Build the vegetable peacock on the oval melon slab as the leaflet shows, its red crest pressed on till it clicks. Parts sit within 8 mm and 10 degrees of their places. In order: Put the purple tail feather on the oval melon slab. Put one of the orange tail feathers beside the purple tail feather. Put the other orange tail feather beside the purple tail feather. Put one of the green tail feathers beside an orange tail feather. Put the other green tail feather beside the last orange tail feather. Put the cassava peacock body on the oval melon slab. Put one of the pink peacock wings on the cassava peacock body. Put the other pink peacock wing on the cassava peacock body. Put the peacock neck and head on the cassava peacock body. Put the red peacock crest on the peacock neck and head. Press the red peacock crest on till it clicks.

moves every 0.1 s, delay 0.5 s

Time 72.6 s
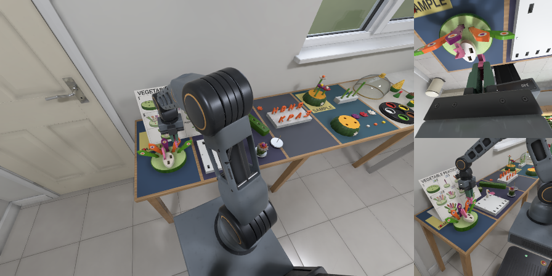C552 R459643364503600492596499527007e500547311 E476552

hold
hold
hold
hold
hold
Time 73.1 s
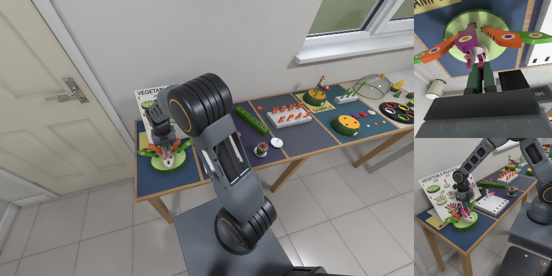C552 R452655361502600493596500527007e494551315 E476552

R500501500
R500502500498500500500
R500504499
R500505500
R500506500
R500506500
R500505500
R500505500
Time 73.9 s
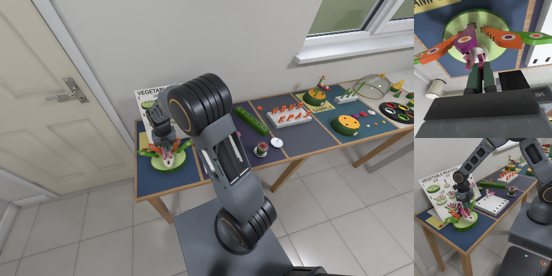C552 R452655361502600492596500527007e494551316 E476552

R500506500
R500506500
R500505500
hold
hold
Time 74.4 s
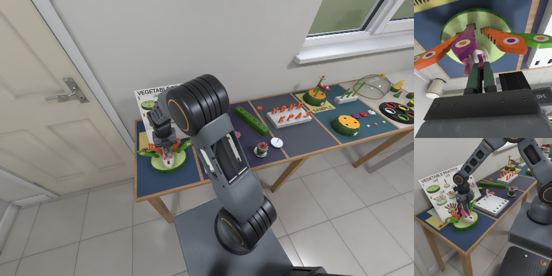C552 R452658360502600491596500527007e492553317 E476552

R500500500500500499507
hold
hold
hold
hold
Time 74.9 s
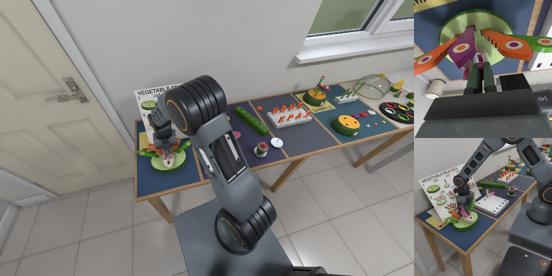C552 R452661360502600491596500527007e492554318 E476552

hold
hold
R500495500
R500486501
R501475501
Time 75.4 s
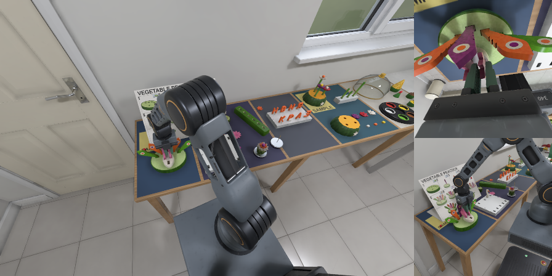C552 R452661361503600491596500527014e491554318 E476552

R503466501
R515465508
R534472518500500501512
R548484525501500501500
R555494528
R556499529
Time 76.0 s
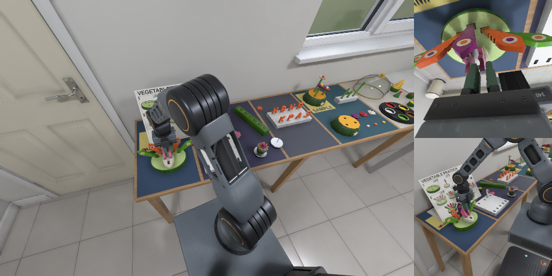C552 R452656361503600491596500527014e493552316 E476552

R557501530501500500500
R557501529
R557502529
R557506530501499499500
R557510529502499499500
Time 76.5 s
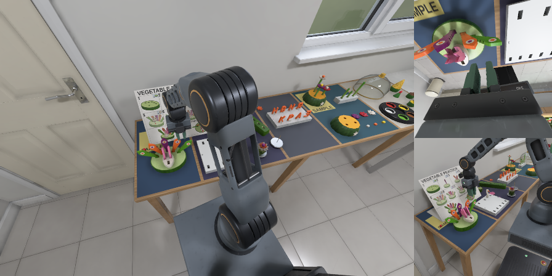C552 R471643370502600492596501527020e505546313 E476552

R548517523
R536525517501500500500
R521527510
R509523504
R501514500
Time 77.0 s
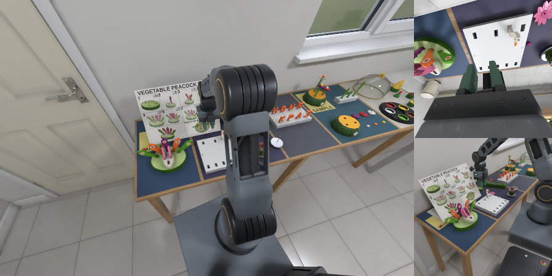C552 R502644386501600493596501527026e515548320 E476552

hold
R500501500
hold
hold
hold
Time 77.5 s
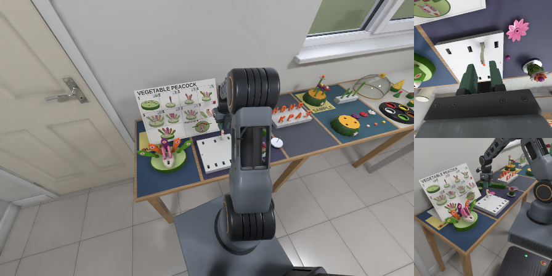C552 R518655394501600494596501527026e521554330 E476552

hold
R500506500
R500512500
R500516499
R500517499
R500515499
R500513499500500500481
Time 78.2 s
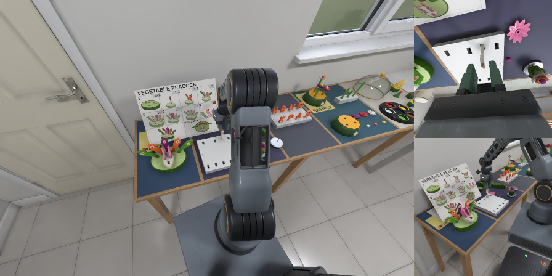C552 R518657394501600494596500527026e521554330 E476552

R500507500
hold
hold
hold
hold
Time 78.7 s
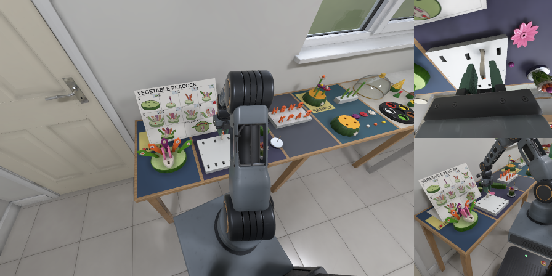C552 R518665393501600494596500527026e521558334 E476552

R500498500
R500491500
R500482499
R497471497
R491463494
R477461485
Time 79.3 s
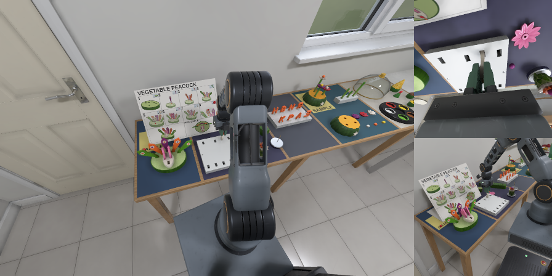C552 R518666393501600494596500527007e521558335 E476552

R463465476
R452476469
R448487466
R445494465
R445498464
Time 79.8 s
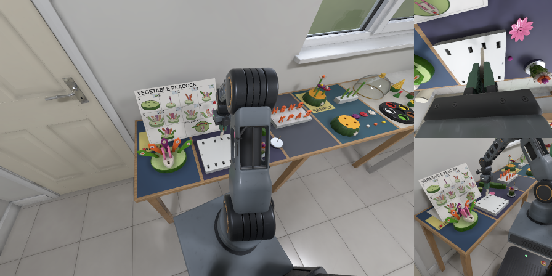C552 R516655392501600495596500527007e520553328 E476552

R444501464
R445501464500501500500
R445502464
R446504465
R451508469
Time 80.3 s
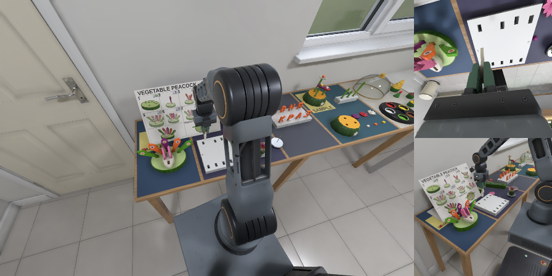C552 R492643376502600495596500528007e513544313 E476552

R460511475
R477515485
R491517494499500501500
R498511499
hold
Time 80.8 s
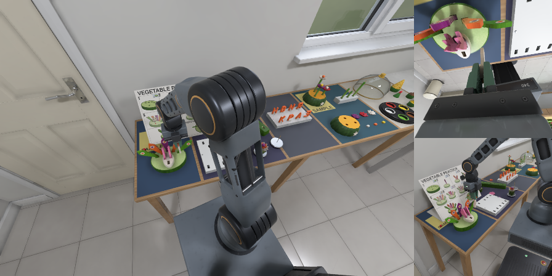C552 R463644357503600495596499527007e504543306 E476552

hold
hold
hold
hold
hold
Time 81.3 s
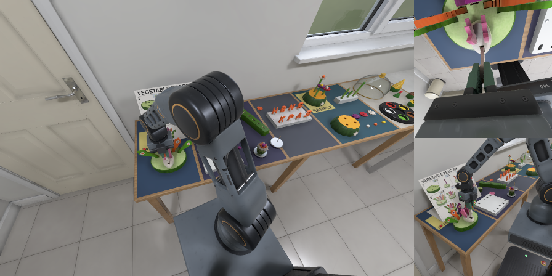C552 R452650349502600494596500527007e497546307 E476552

R500501500
R500503500
R500504500499501500500
R500505500
R500506500
R500506500
R500505500
R500505500
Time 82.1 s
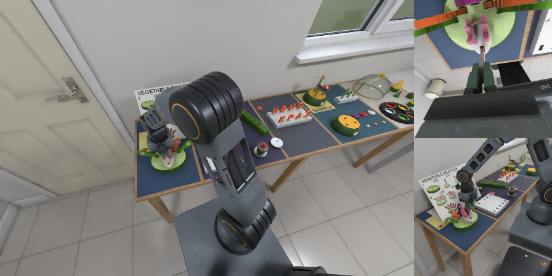C552 R451651350502600494596500527007e497546307 E476552

R500506500
R500506500
R501505500
hold
hold
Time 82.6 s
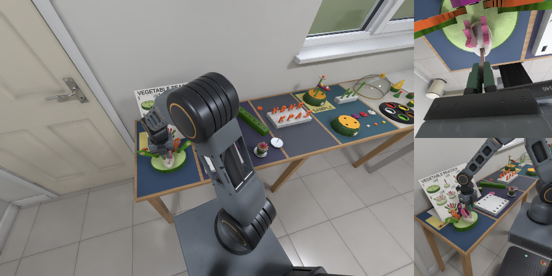C552 R451653350502600493597500526007e495547308 E476552

R500500500500500500509
hold
hold
hold
hold
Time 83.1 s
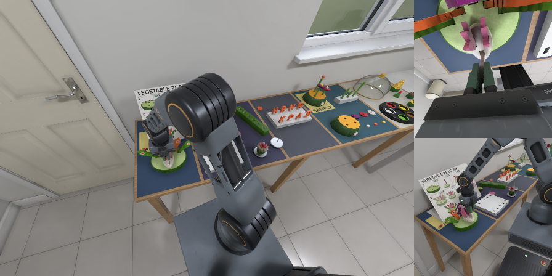C552 R452656350502600493597500526007e494548310 E476552

R499495501
R499487501
R499479501
R498472502500501500500
R487470511499503500500
R471473522499505499512
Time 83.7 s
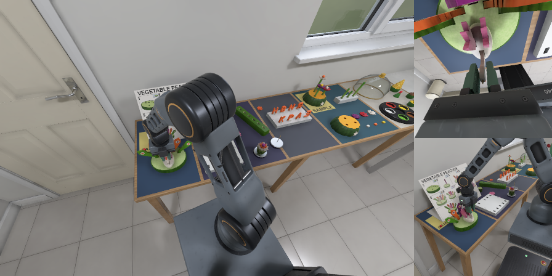C552 R452656350502600493597500526016e494548310 E476552

R459483530498506499500
R455494534498506500500
R454503535499507500500
R452511535499508500500
R455523531498509500500
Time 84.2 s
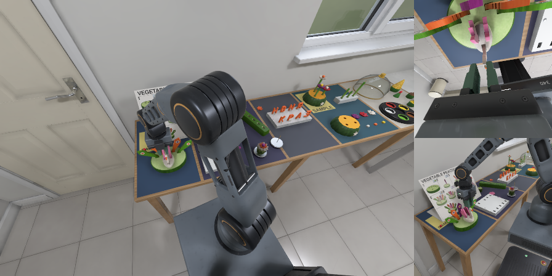C552 R449645352501600493597500524016e497546307 E476552

R461536526498509501500
R470547517498509501500
R479554509499508501500
R488553503499506501500
R495546499499504500500
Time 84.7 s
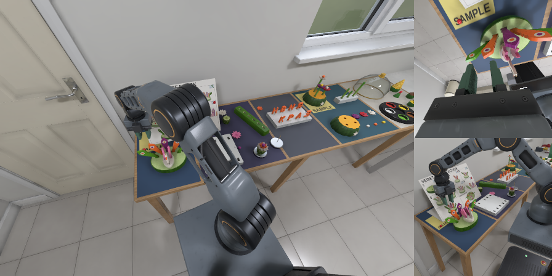C552 R425642369502599490599499511028e482562320 E476552

R499536497500502500500
R500524497
R500513498
hold
R500501500
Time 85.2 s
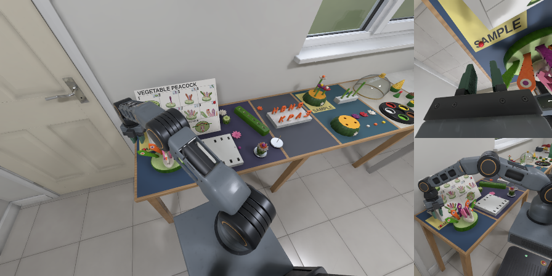C552 R411665377500599486600500497028e470587330 E476552

hold
hold
hold
hold
R501507500
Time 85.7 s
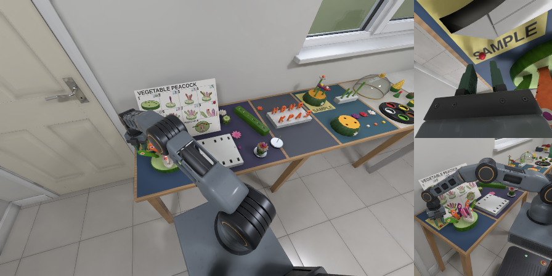C552 R410677376500599486600500495028e468593331 E476552

R501515499
R501517499
R500513499500500500480
R500508499
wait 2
R500499500
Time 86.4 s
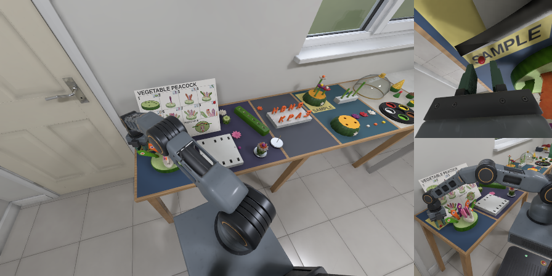C552 R411681376500599486600500495028e467595332 E476552

hold
R500498500
R500491501
R500481501
R501467502
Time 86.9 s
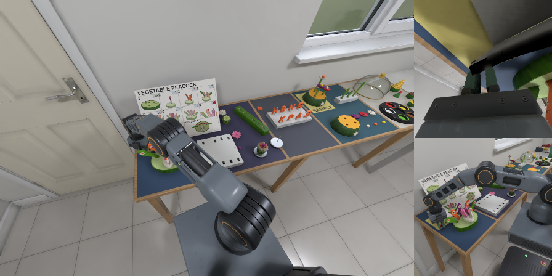C552 R411684376500599486600500495012e467597332 E476552

R501454501500499500500
R505444499500497500500
R511440495500496500500
R521444487500496500500
R531452479499496500500
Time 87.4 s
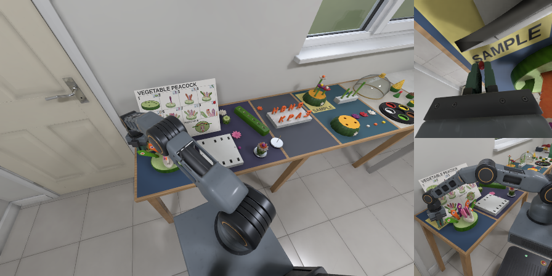C552 R411678376500599486600500495010e467594331 E476552

R541466472499495500500
R547478467500496499500
R550490463500496499500
R550497463
R545502467499498500500
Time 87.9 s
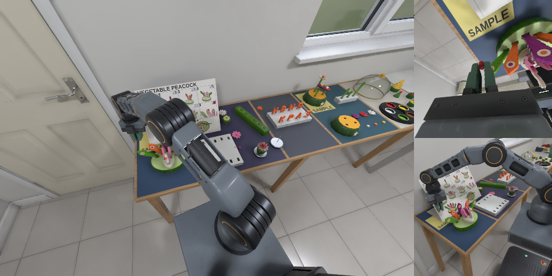C552 R415652374500599487600500500010e474574326 E476552

R537504473499498499500
R522509483
R509513493
R502510499500500500500
hold
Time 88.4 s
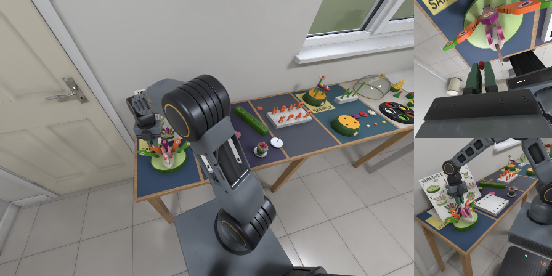C552 R440641356500599487600500507010e492550311 E476552

hold
hold
hold
hold
hold
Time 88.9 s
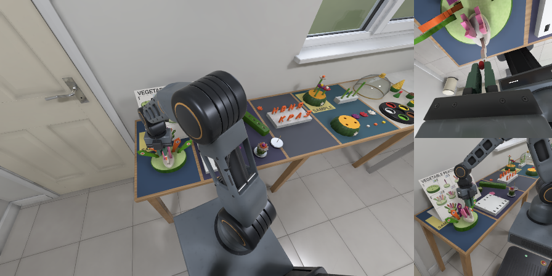C552 R451645348501599486600500509010e498545306 E476552

R501501499
R502502497
R503502496
R503502496
R502503497
R501504498
R500506499
R500506500
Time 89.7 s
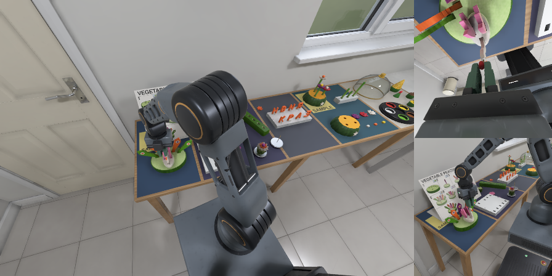C552 R451646348501599486600500509010e498545306 E476552

R500505500
hold
hold
R500500500500500500511
hold
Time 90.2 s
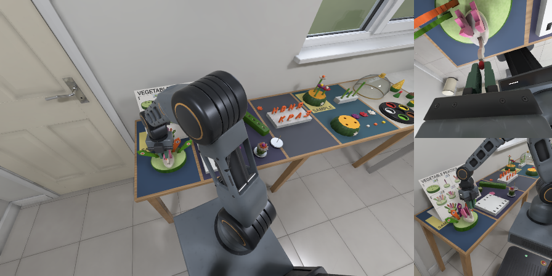C552 R452648346501599486600500509010e498545306 E476552

hold
hold
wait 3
R500498503503500500500
R500495507506500500500
R500493509508500501500
